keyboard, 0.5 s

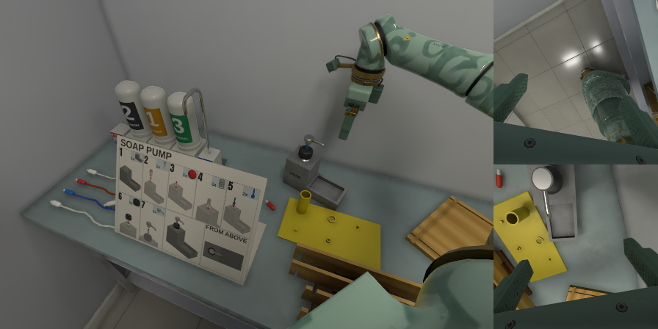R 276 385 532, 1 100 0, 49 0 87, 110. L -556 294 112, 0 100 0, 87 0 49, 110. Base. Camera 655, 0 72 70, 100 0 0

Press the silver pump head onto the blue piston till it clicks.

R> d4 r1 s1
